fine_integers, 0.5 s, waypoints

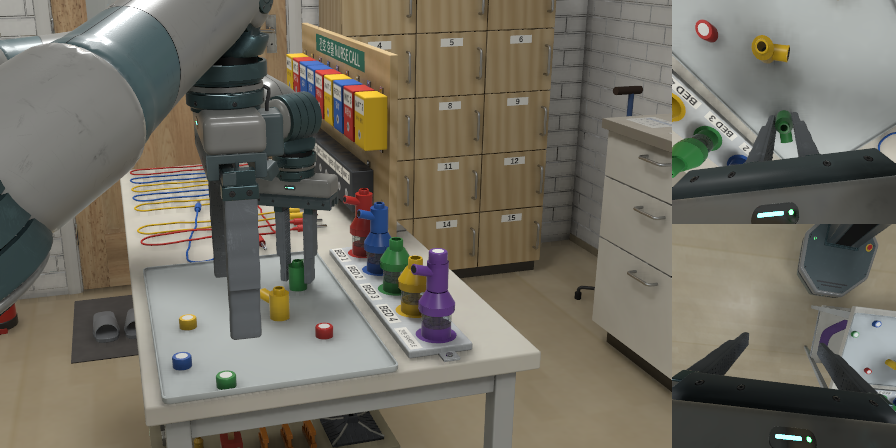R 445 -348 251, 0 0 -100, 0 100 0, 128. L 604 231 30, 0 0 -100, -86 50 0, 29. Base. Camera 379 -1045 540, 21 93 -31, 97 -23 -1
44530,-34795,25094,-12,-31394,0,12800,60354,23148,3044,15656,-27225,14,2898,0,0,0

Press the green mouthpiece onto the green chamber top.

44543,-34824,25075,-12,-31380,-8,12800,60566,23054,4462,15885,-27081,-15,0,1,2,2
